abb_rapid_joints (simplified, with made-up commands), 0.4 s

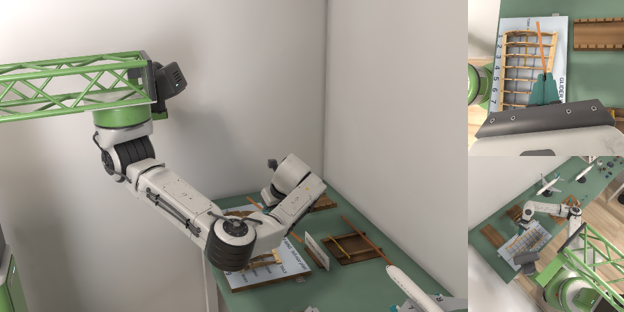R joints 66 72 -94 106 -76 75 -66, 720 44 105, -11 56 -82, 98 20 1, 5. Torso joints 371. Base. Camera 283 -1172 841, 25 89 -39, 96 -29 -5
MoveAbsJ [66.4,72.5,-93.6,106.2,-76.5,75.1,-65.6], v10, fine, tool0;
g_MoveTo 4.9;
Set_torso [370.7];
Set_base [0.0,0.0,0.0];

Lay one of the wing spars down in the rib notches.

MoveAbsJ [74.1,68.6,-101.5,120.2,-90.3,64.0,-43.9], v200, fine, tool0;
g_MoveTo 0.2;
Set_base [0.2,0.0,0.0];
